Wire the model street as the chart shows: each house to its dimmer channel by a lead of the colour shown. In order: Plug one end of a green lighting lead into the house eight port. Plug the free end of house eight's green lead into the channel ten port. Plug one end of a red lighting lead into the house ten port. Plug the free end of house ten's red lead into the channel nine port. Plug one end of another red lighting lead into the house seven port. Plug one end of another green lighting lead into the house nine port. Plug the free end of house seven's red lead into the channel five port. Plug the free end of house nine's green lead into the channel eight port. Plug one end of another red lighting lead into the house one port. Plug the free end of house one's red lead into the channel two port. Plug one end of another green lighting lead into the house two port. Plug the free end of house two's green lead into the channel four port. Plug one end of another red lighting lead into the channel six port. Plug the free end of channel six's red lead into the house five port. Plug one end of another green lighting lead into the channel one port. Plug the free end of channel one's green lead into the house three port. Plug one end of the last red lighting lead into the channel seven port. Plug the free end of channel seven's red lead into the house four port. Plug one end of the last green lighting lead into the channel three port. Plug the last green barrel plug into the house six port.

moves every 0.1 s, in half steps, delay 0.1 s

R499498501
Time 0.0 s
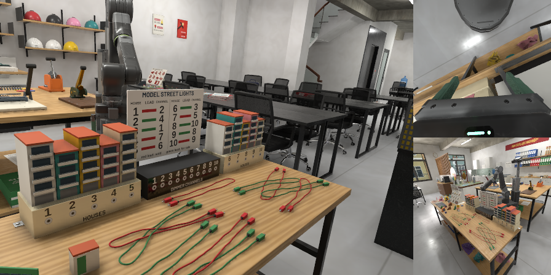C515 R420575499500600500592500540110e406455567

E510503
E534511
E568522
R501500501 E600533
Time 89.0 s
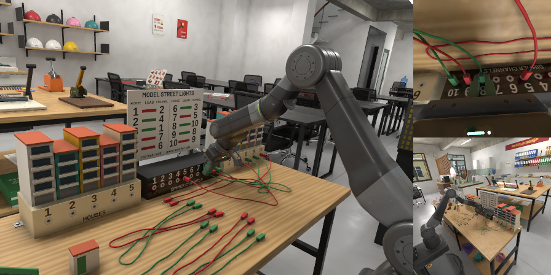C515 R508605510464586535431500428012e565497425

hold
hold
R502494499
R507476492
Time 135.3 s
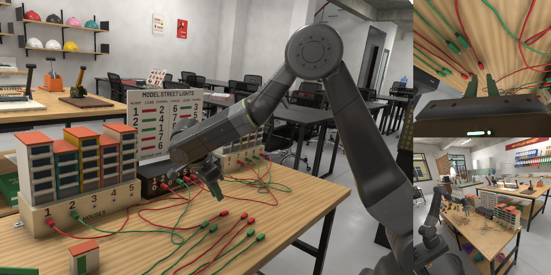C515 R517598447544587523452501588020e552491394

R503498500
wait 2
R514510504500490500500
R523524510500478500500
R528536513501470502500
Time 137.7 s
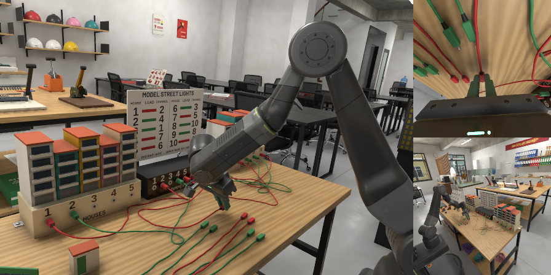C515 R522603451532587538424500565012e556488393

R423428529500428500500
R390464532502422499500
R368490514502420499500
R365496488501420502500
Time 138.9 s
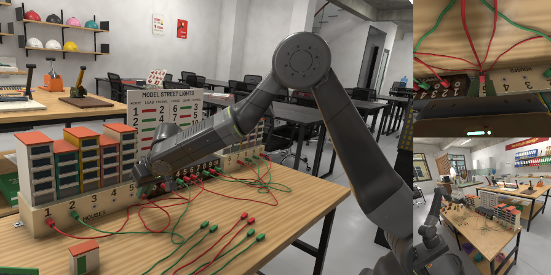C515 R457602446464586536429500430012e545496390

R490514510
R497506505
hold
hold
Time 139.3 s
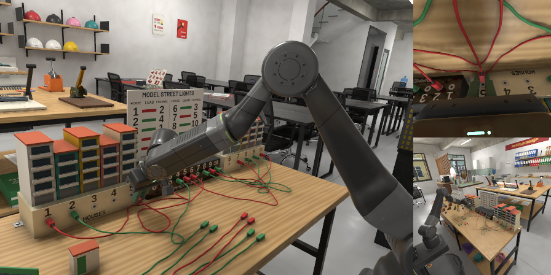C515 R455605448464586535430500428012e541500392

hold
R497498505
R493496511497500500500
R490498513
R490498513
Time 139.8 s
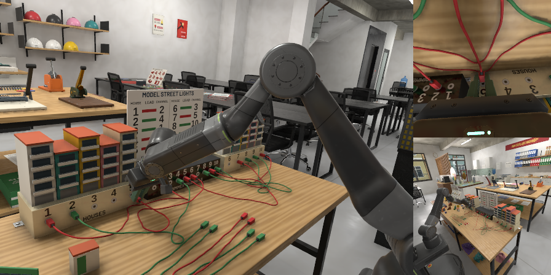C515 R453605450464587534430499428012e540501393

R489498512
R489496512
R485498517
R484498518
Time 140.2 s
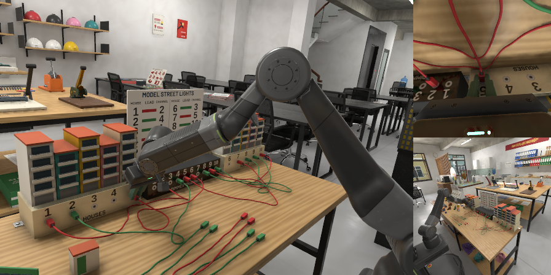C515 R451605451464587534430499428012e539502394

R487500516
hold
R487500513
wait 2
R497500505
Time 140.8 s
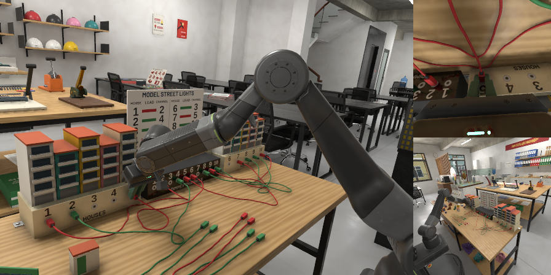C515 R451605452465588533430500428012e538504395

R504500499503500503510
R506500498503500503508
hold
hold
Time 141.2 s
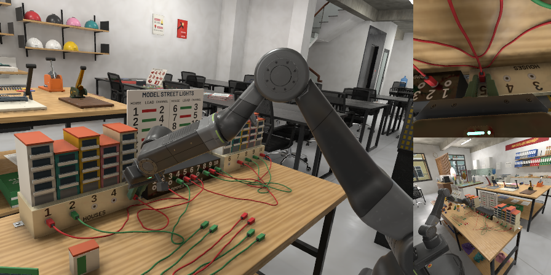C515 R451605452464587534430499428022e539503395

R503492497
R511470491500502500500
R525448483500508500500
R554436472500534500500
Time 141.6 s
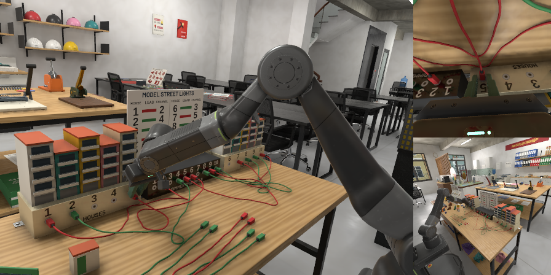C515 R453600450465587535429500430020e542499393

R581438466500564500500
R608458462500584500500
R628486459500594500500
R639508455500596500500
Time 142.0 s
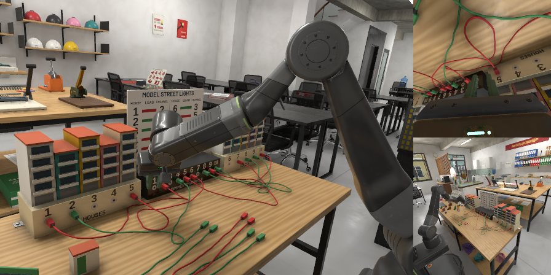C515 R471591443484587547405499470020e549491386

R639518455500596500500
R625522458500588497500
R606524463500574497500
R576520473499552498500
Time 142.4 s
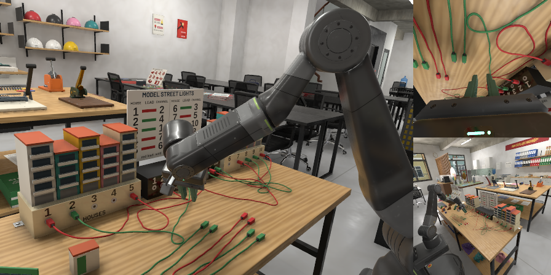C515 R498595434516586548406499534020e554487381

R547514482499534498500
R527508492499518498500
R513504494500508500500
hold
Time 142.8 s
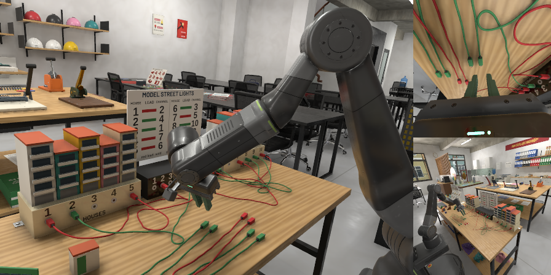C515 R507598431527587542416499554020e555487380

R503500500
hold
hold
R504522505
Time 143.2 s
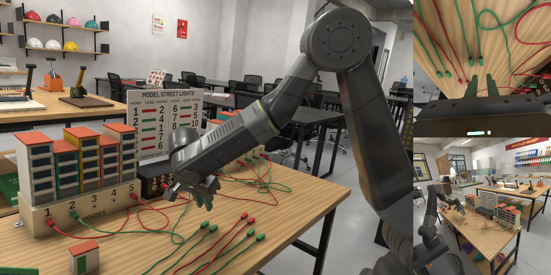C515 R507598431527587542416499554020e555487380

R506546508
R506558508499500498500
R504554505
R504542502
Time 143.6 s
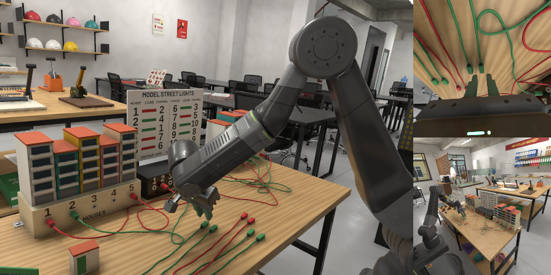C515 R507608432528586542416500554020e550490382

R503528500
R503512500
hold
hold
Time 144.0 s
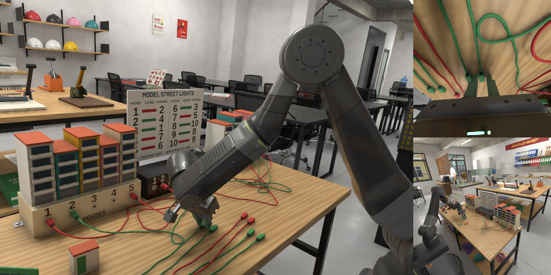C515 R507613432527586542416500554020e546493383

R502498499500500500480
hold
hold
hold
hold
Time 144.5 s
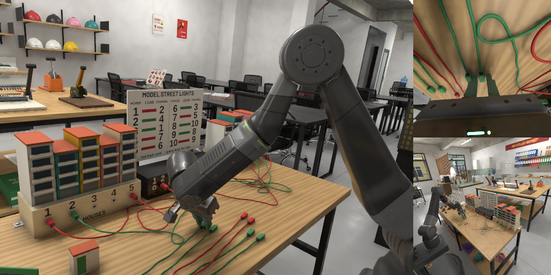C515 R507613432528586542416500554015e546493383

hold
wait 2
R503474500498498501500
R500446503500492500500
R489422512501466502500
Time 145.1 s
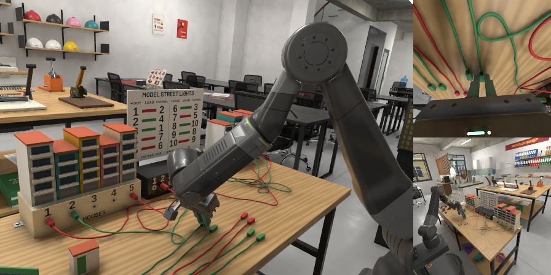C515 R507608432526587542415500552012e550490382

R472418525501440502500
R449432546500424500500
R430454564502420499500
R420478572503418500500
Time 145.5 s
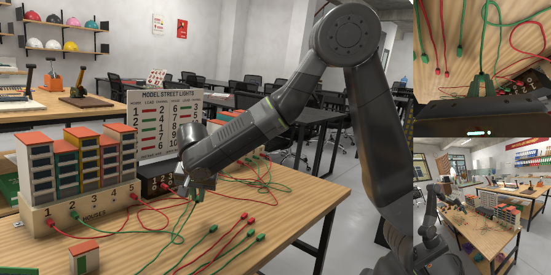C515 R497594441503587550400501504012e559484383

R417494572501418502500
R417510569500418503500
R422522565500420503500
R436538554501432502500
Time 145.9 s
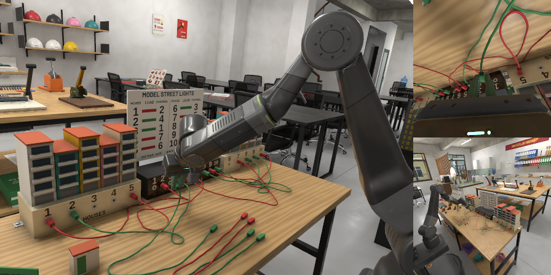C515 R481595454477586544411500453012e557487390

R452548539501448502500
R467542526501470502500
R479528519
R490516510
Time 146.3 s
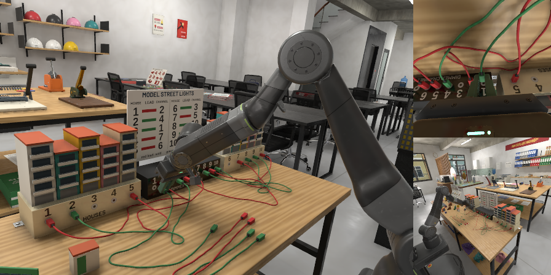C515 R471604463463586535431500428012e549495400

R497506505
hold
hold
hold
R495498504
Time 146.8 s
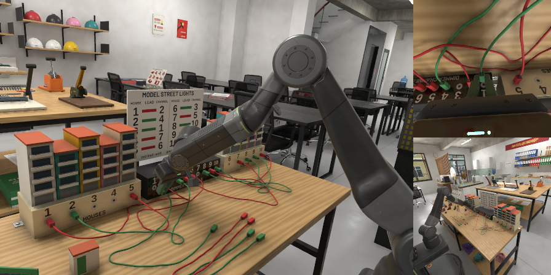C515 R471605464463586536431500428012e549496400

R489498509
R488498510
R490496510
R489496512
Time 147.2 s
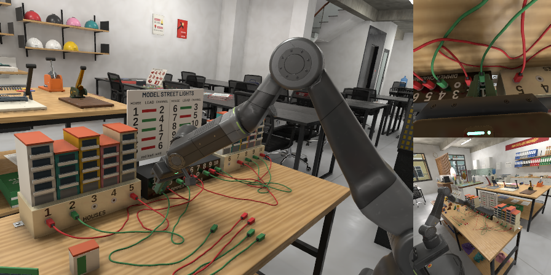C515 R468605466463586536431500428012e547497401

R489500512
R485500517
R482500519
R484500518
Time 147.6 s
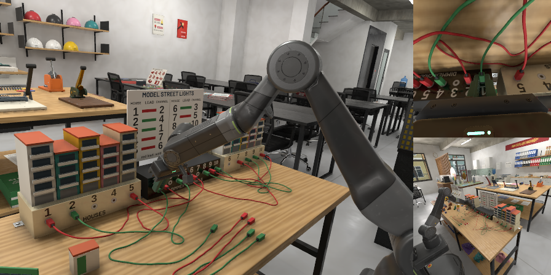C515 R467605467464587535431500428012e546499402

R487500513
hold
hold
R497500505
R503500497504500505510
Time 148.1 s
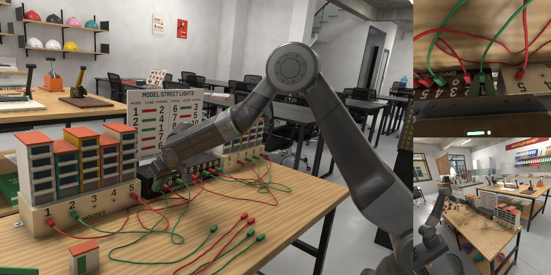C515 R466605467464587535430500428012e546499402

R505500496503500503508
hold
hold
R504498499
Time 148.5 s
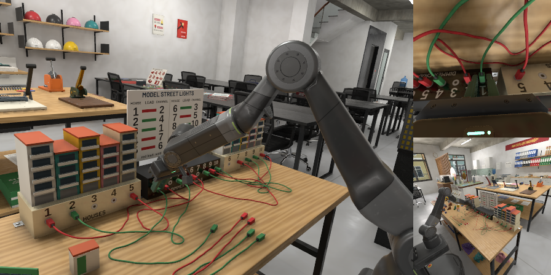C515 R466605467463586536430500428020e546498402

hold
R504494499
R511472491500502500500
R522448480500508500500
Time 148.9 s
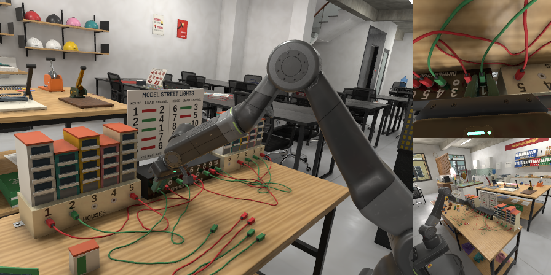C515 R467603466463586536430500428020e548497401

R542438463500530500500
R561444451500554500500
R575458440500570500500
R591482425498582501500
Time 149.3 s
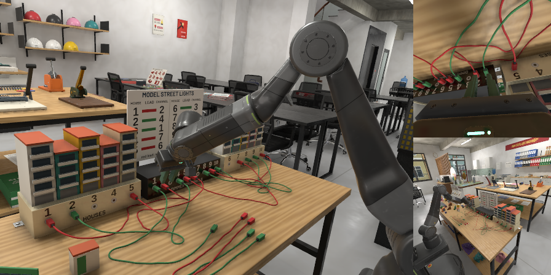C515 R479592457477586546410500456020e556488392

R602502413497590500500
R610514407499594498500
R607520406499592498500
R594526416499582498500
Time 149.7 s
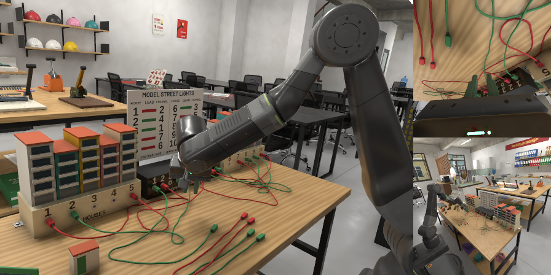C515 R498593440506586550401499512020e559484384

R574526433497566500500
R551520454497544500500
R531512472499526498500
R516506485499512498500
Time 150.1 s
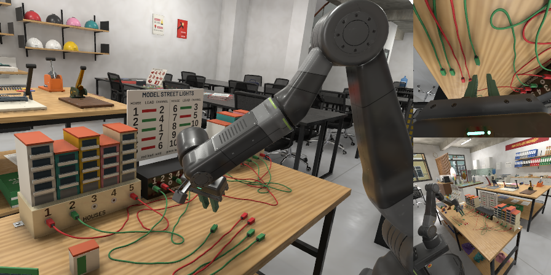C515 R511597428525587543414499551020e559484379

hold
R503500497498502501500
R503500500
hold
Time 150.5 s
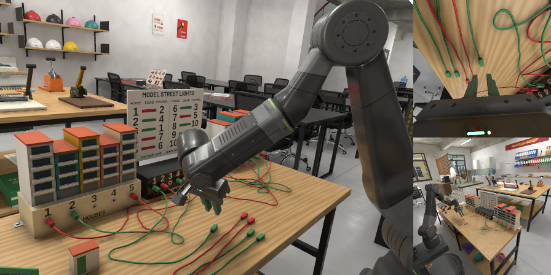C515 R513598426527587542416500555020e559484378

hold
R507522505500490500500
R510544510502480499500
R509556511502478499500
R506556508500482500500
